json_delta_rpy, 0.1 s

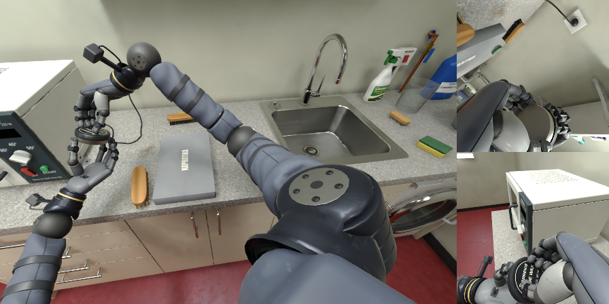R 623 -182 264, -4 59 -80, 98 16 7, 29, tips 15 28 123, 21 72 125, 4 71 123, -12 75 122, -28 77 109. L 631 -167 224, 15 -48 86, -21 84 51, 60, tips 17 -8 124, 20 -82 125, 3 -86 125, -13 -81 122, -28 -79 109. Camera 100 -66 565, 43 -58 -69, -80 -60 0

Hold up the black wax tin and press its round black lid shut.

{"right": {"grip": 0.39}, "left": {"grip": 0.47, "thumb": {"thumb_x": 0.9, "thumb_y": -0.5, "thumb_z": -0.5}, "middle": {"middle_x": 0.0, "middle_y": -1.1, "middle_z": -0.1}, "ring": {"ring_x": -0.9, "ring_y": -0.9, "ring_z": -0.1}}}
